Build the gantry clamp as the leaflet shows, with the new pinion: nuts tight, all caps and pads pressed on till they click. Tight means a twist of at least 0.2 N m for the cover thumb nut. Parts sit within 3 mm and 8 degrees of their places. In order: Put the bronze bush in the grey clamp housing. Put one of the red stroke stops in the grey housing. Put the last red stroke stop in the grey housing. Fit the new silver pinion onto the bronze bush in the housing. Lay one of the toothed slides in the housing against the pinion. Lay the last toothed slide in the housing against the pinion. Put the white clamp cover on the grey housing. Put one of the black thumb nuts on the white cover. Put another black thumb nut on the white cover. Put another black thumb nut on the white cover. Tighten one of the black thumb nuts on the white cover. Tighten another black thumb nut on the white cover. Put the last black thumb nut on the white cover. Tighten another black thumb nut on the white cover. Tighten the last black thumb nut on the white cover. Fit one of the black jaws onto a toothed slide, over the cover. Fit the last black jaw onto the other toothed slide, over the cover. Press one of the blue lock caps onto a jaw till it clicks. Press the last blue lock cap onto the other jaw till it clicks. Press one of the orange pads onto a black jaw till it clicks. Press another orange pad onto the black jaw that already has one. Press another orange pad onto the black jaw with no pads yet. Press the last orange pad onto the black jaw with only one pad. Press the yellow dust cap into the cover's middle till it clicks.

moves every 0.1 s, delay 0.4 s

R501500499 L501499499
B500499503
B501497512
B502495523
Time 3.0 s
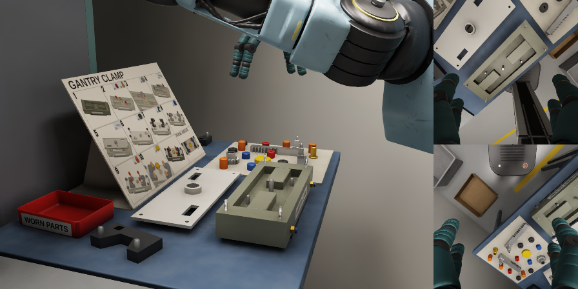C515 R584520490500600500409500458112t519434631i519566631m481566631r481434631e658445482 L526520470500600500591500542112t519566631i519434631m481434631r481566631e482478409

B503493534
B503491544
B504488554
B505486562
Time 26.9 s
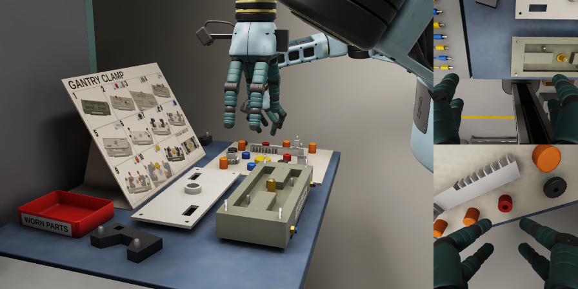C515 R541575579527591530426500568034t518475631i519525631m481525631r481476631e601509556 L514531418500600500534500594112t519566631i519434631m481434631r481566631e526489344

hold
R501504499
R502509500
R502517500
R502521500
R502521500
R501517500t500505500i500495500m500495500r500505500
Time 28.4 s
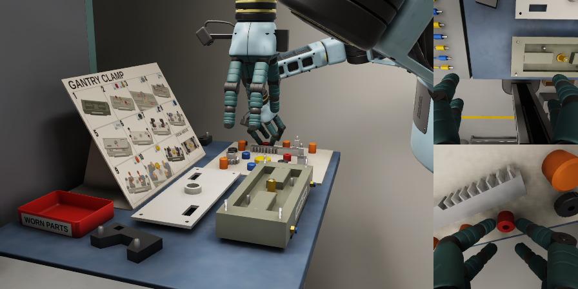C515 R541584579527591530426500568022t518481631i519519631m481519631r481481631e600512556 L514531418500600500534500594112t519566631i519434631m481434631r481566631e526489344

R501492499t500513495i500481492
R501484496500501500500t500512496
R501474485500505500500
R501469471500509500500e500488499
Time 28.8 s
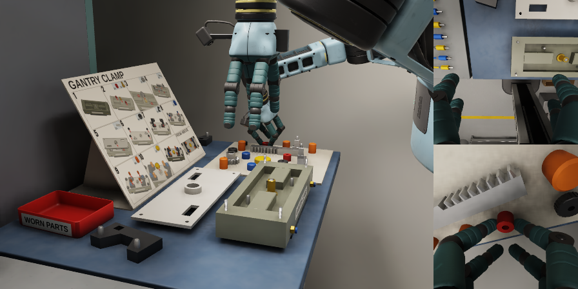C515 R541584579527591530426500568017t518484630i519516630m481508627r481492627e600512556 L514531418500600500534500594112t519566631i519434631m481434631r481566631e526489344

R502474453500515500500e494487497
R502482439499519500500
R503490431499522499500
R503492428499523499500
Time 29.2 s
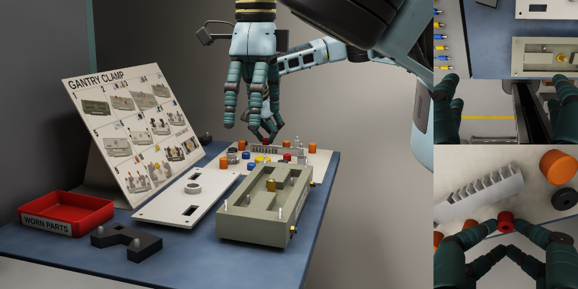C515 R541580577528591529428500569016t518484630i519516630m481506627r481494627e601510556 L514531418500600500534500594112t519566631i519434631m481434631r481566631e526489344

R503494427499524499500
R503494427499524499500
R504494427499524499500
R504494427499523499500e478496489
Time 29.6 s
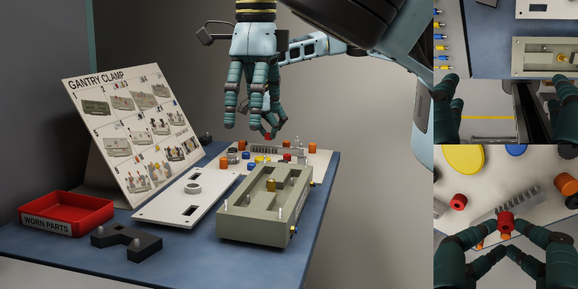C515 R542573559532592523442499582016t518484630i519516630m481506627r481494627e599507555 L514531418500600500534500594112t519566631i519434631m481434631r481566631e526489344

R504494427499523500500
R504494427499523500500
R504494427499524500500
R504494427499524499500
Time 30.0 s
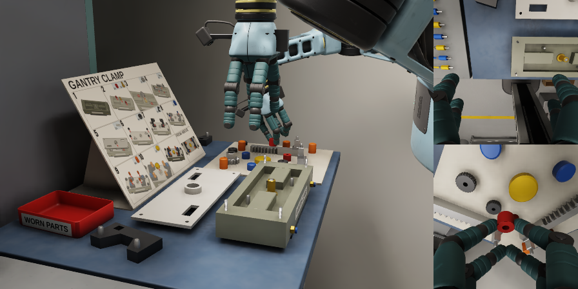C515 R542571534538592514467499594016t518484630i519516630m481506627r481494627e592507552 L514531418500600500534500594112t519566631i519434631m481434631r481566631e526489344

R504494428498524499500
R504494428498524500500e475496480
R504495431499523500500
R504496436499520500500
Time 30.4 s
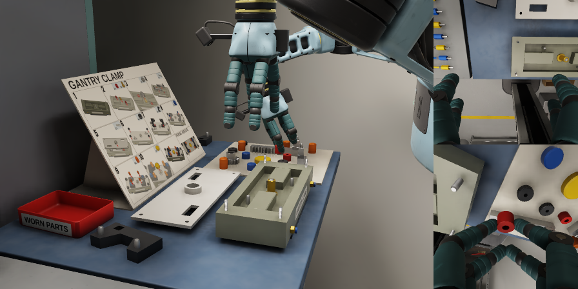C515 R543569509540592504493499600016t518484630i519516630m481506627r481494627e585505548 L514531418500600500534500594112t519566631i519434631m481434631r481566631e526489344

R503503453499515500500
R503509472498509500500
R502510488498505500500
hold
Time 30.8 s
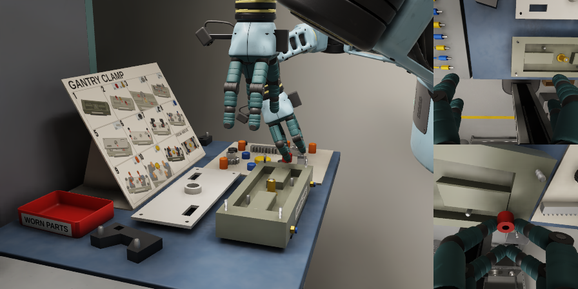C515 R544567484539592492521499598016t518484630i519516630m481506627r481494627e576504542 L514531418500600500534500594112t519566631i519434631m481434631r481566631e526489344

hold
hold
hold
hold
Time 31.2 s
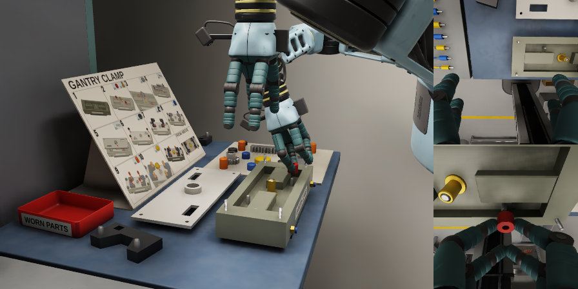C515 R544569472538591487533500594016t518484630i519516630m481506627r481494627e571505537 L514531418500600500534500594112t519566631i519434631m481434631r481566631e526489344

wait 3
R501500501
R501502500501500500500
R501503500
R501505500
R501505500
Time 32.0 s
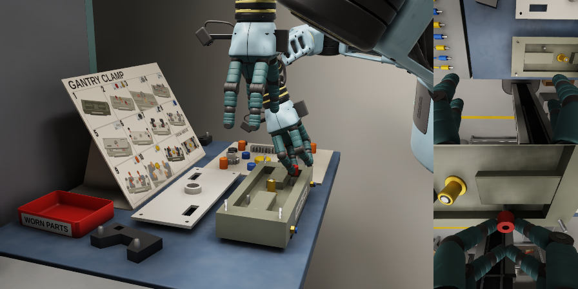C515 R544569472538591486534501594016t518484630i519516630m481506627r481494627e571506538 L514531418500600500534500594112t519566631i519434631m481434631r481566631e526489344

R501506500
R501506500
R501506500
R501506500
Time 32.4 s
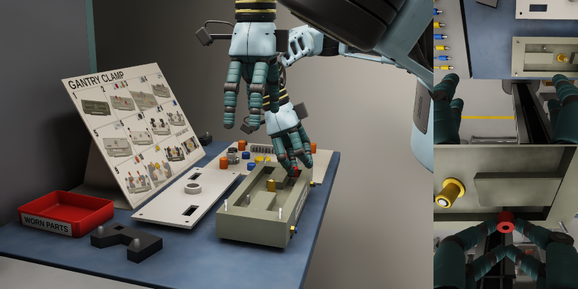C515 R544570472538591486534500594016t518484630i519516630m481506627r481494627e571506537 L514531418500600500534500594112t519566631i519434631m481434631r481566631e526489344

R502506500
R502506500
R502506500
R502506501
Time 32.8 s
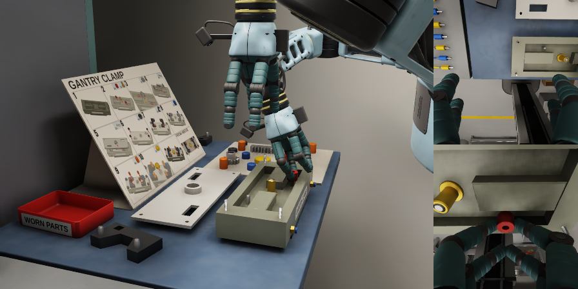C515 R544573472538591486534500594016t518484630i519516630m481506627r481494627e571507537 L514531418500600500534500594112t519566631i519434631m481434631r481566631e526489344

R502506501
R502505500
hold
hold
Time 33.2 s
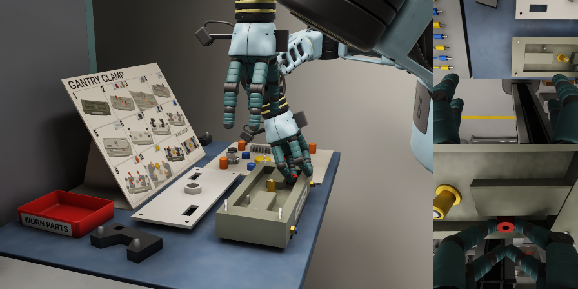C515 R544575471538591486534500594016t518484630i519516630m481506627r481494627e570508537 L514531418500600500534500594112t519566631i519434631m481434631r481566631e526489344

Rt500509497i500486495m500494498r500506498 L501499493
R502500500t500503499i500495499m500498499r500502499 L499499483
Rt500499500i500501500m500501500r500499500 L497499465
R502498500t500497500i500503500m500503500r500497500 L495500449
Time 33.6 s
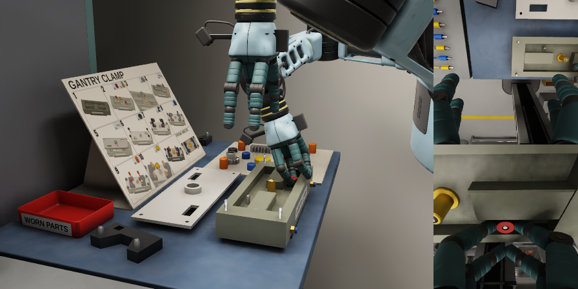C515 R544576472538591486534500594016t518484630i519516630m481506627r481494627e570509537 L514531418500600500534500594112t519566631i519434631m481434631r481566631e526489344

R502492500t500495500i500505500m500505500r500495500 L494500439
R501484502500502500500t500499500i500502500m500506501r500494501 L494500437
R501475511500511500500t500495500i500506500m500511502r500489502 L495499449
R501471523500523500500t500497500i500504500m500511502r500489502 L497499464
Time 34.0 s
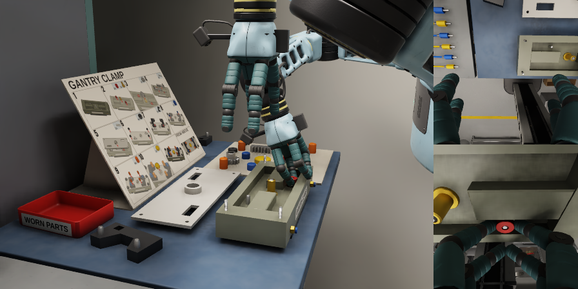C515 R544576472538591486534500594019t518482631i519517631m481507628r481493628e570508537 L513531411500600500534500594112t519566631i519434631m481434631r481566631e529492339

R502479534500534500500t500497500m500510502r500490502e539491531 L499499481
R503490541500542499500m500507502r500493502e548495534
R503499543499545499500i500501500e552501532
R503502543500547499500t500499500r500497501e556504529
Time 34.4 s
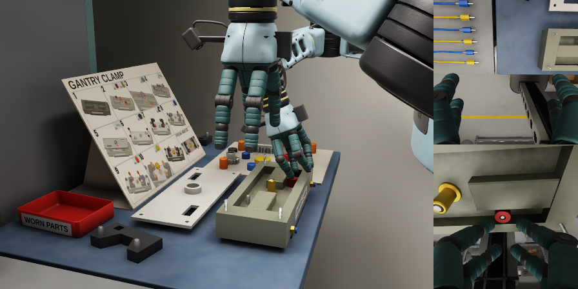C515 R544570473537592484541500591028t518478631i519522631m481515629r481485629e572507539 L510531391500600501534499594112t519566631i519434631m481434631r481566631e539501326

R503503543500547500500e557507524
R504503543500547500500m500501500e558508519
R504503543500547500500
R504503543500547500500
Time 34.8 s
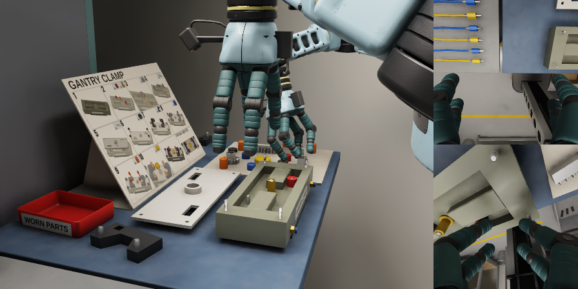C515 R544566485527591470575500566032t518476631i519524631m481523631r481477631e588505550 L510531388500600500534499594112t519566631i519434631m481434631r481566631e541504323

R503503542500547500500
R503503542500547499500
R503503542501547499500
R503503541501547500500
